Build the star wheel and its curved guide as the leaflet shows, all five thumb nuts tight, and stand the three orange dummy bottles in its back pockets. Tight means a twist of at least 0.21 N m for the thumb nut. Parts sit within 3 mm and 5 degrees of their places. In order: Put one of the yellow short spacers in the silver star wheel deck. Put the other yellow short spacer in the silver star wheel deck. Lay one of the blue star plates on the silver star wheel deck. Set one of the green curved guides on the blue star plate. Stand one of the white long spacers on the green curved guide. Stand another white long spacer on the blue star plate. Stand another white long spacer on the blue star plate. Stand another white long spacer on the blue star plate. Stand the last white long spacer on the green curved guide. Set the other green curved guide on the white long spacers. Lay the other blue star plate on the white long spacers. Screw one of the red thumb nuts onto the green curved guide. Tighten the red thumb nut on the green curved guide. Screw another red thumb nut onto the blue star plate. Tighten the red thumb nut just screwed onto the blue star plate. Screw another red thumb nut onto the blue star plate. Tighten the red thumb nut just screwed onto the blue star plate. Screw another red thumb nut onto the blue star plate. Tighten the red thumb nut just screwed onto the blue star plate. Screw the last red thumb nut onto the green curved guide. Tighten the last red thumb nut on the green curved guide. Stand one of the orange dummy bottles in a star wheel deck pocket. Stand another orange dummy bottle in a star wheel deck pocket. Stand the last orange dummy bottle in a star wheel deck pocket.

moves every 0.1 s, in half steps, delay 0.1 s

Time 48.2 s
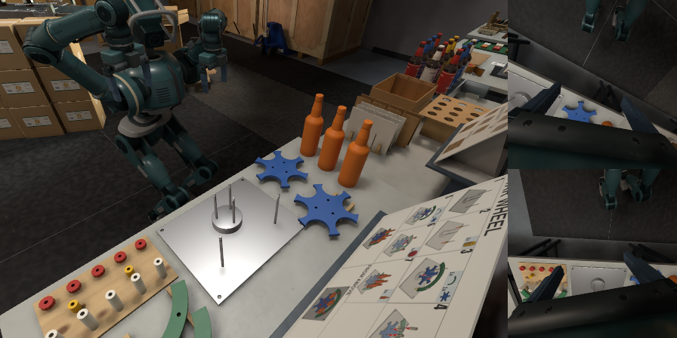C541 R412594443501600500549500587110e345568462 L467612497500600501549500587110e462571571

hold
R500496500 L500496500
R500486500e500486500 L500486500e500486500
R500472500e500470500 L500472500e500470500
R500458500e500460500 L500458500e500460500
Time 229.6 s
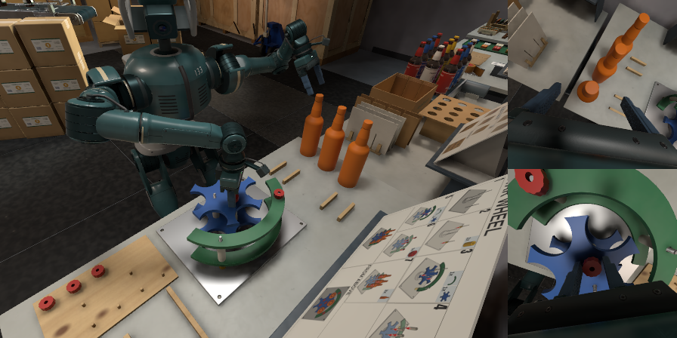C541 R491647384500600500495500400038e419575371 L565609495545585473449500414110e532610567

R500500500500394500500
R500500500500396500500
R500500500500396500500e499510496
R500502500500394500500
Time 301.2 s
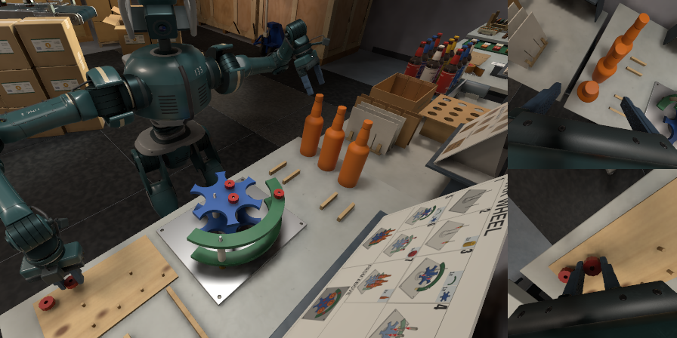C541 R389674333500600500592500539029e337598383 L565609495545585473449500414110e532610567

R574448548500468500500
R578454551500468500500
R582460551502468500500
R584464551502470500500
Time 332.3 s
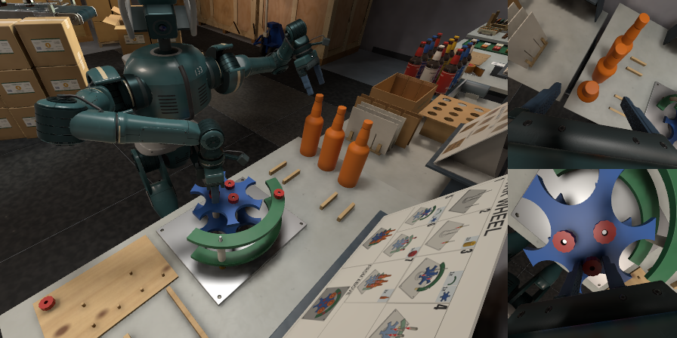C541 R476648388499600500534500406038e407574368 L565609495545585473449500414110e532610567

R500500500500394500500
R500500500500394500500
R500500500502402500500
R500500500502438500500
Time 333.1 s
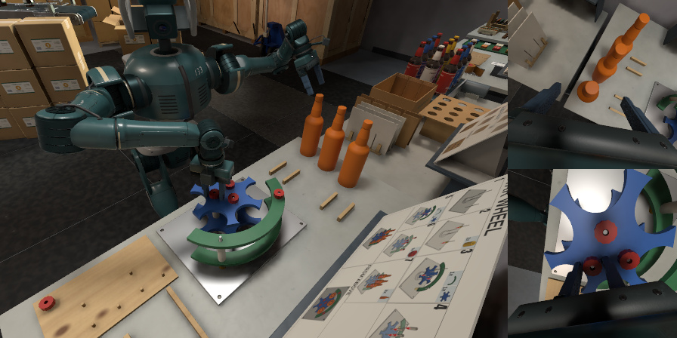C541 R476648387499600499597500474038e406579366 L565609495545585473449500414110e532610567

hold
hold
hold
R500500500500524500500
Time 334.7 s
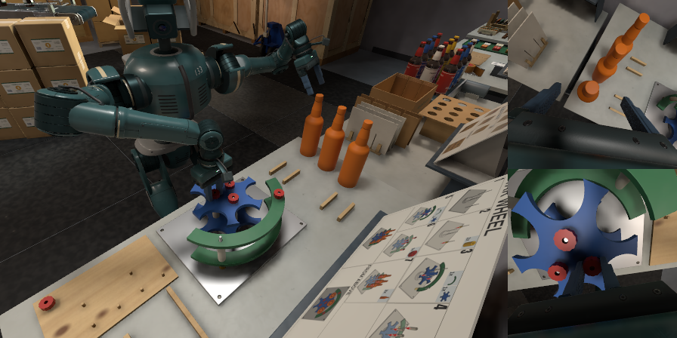C541 R476648388500600501425500434029e407570369 L565609495545585473449500414110e532610567

R500500498498608502500
R500500498498610502500
R498500498498610502500
R498500498497610504500e514472518
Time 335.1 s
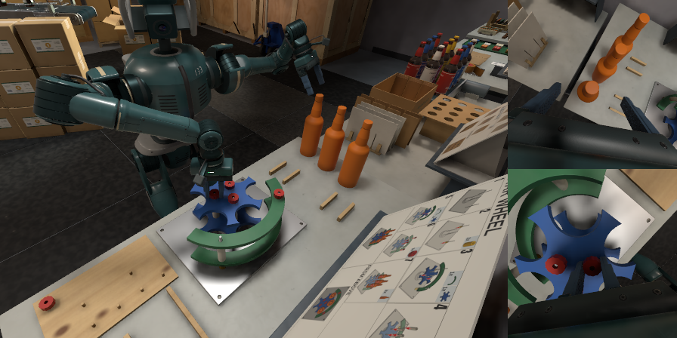C541 R477648388501600501400501509029e408565372 L565609495545585473449500414110e532610567

R498500498497610504500
R498500498498586502500
R498500498500544502500
hold
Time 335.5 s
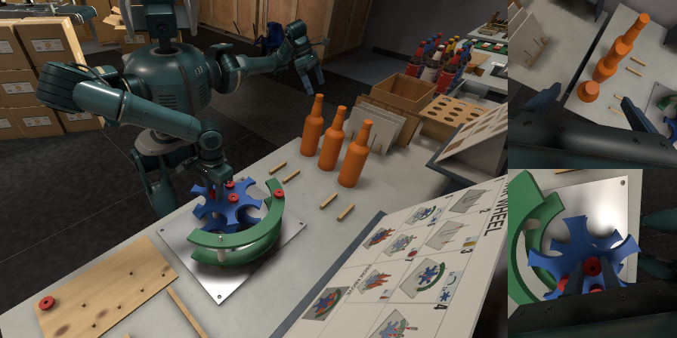C541 R477648388500600499427500568030e410560375 L565609495545585473449500414110e532610567

R498500500500506500500
hold
hold
R500500500500504500518
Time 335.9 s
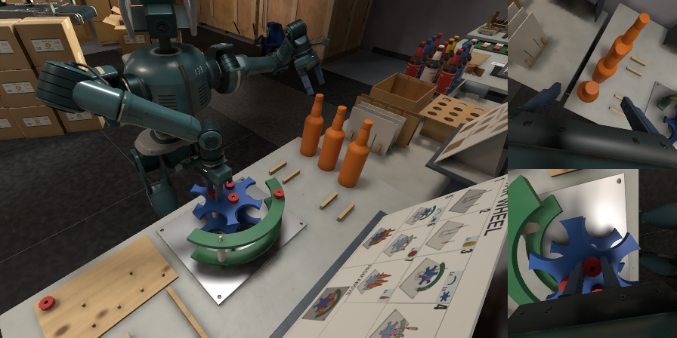C541 R476648388500600500429500570030e410560375 L565609495545585473449500414110e532610567

hold
R500500500
hold
R498486498500498500500
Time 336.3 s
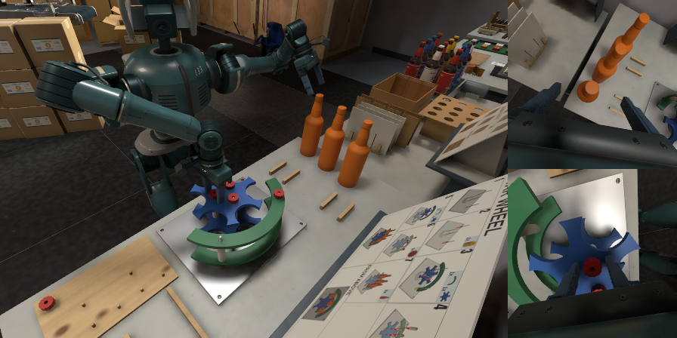C541 R476648388500600500430500571048e410560375 L565609495545585473449500414110e532610567

R496460497
R478454485500492500500
R446476465500482500500
R420500447500474500500e411520474
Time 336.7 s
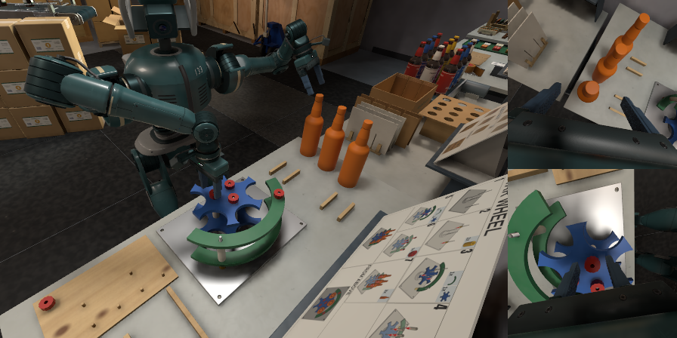C541 R474641386500600500428500569048e406558376 L565609495545585473449500414110e532610567

R413512442500472500500e401542469
R415516442500472502500e399558469
R415518442500472502500e402558479
R415522442500472500500e403560489
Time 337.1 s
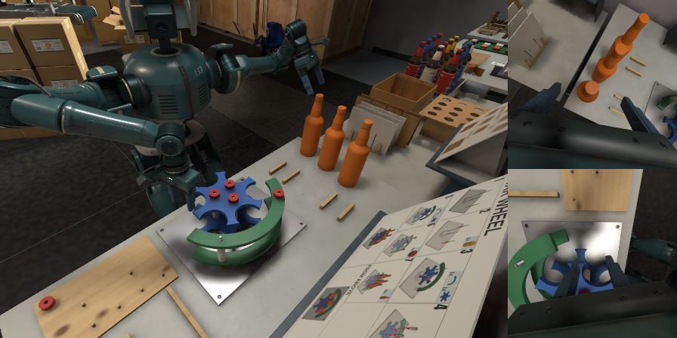C541 R457643374500600499415500553048e385565369 L565609495545585473449500414110e532610567

R415522442500472500500e407556500
R417522443500472500500e410554508
R416522445500472502500e420554514
R414524444500472502500
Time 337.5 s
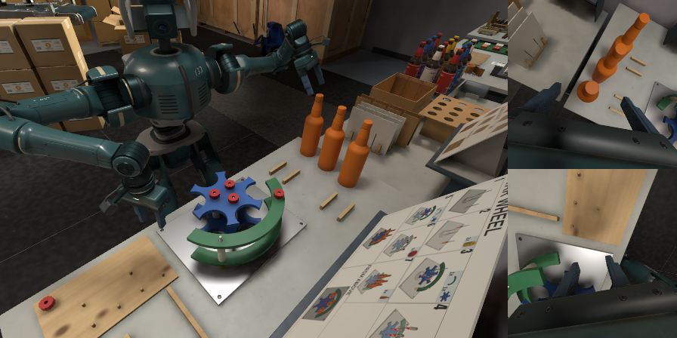C541 R436648360501600500405501532048e365578369 L565609495545585473449500414110e532610567

R415524442500470500500
R417526443500470500500
R416526445500472502500
R417526443498472502500
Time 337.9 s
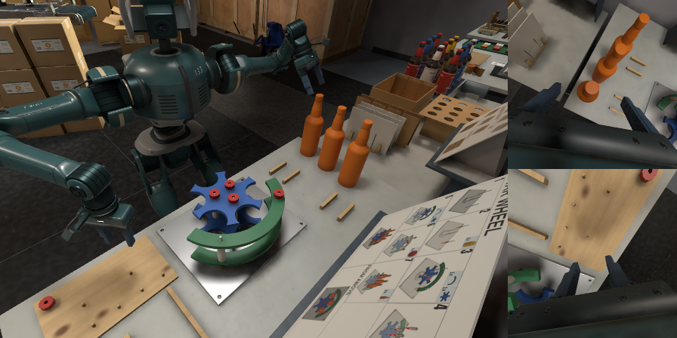C541 R417654348500600500401500510048e349587374 L565609495545585473449500414110e532610567

R417526443498472500500
R416526445500472500500
R416528445500472500500
R417530443500472500500
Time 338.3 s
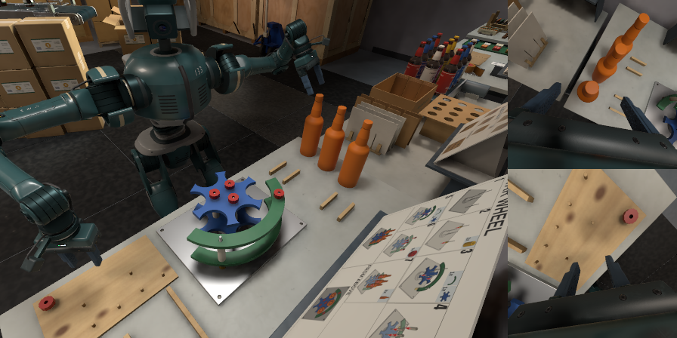C541 R401659338500600500400500492048e340594380 L565609495545585473449500414110e532610567

R416532445500470500500
R422532447498472500500
R432534453498474502500
R452528467500482502500
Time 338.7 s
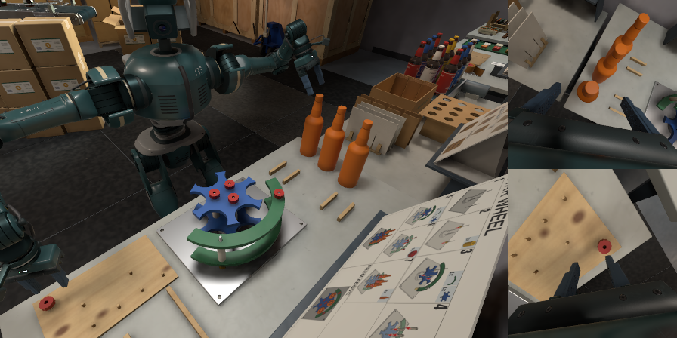C541 R384665326501600500404501472048e336597383 L565609495545585473449500414110e532610567

R478514485
R494502497498498500500
hold
hold
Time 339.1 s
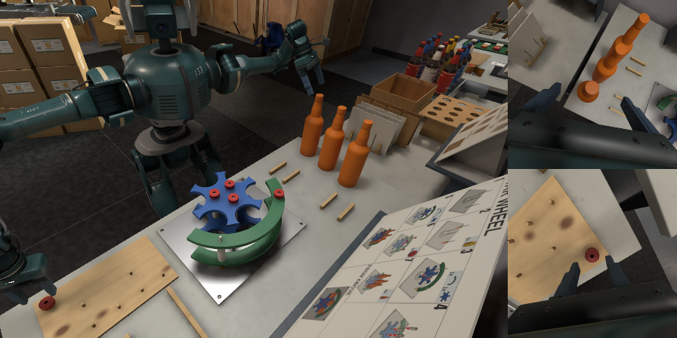C541 R377669322500600500407500464048e337597383 L565609495545585473449500414110e532610567

R502516498
R503534496
R500542498
R500540500
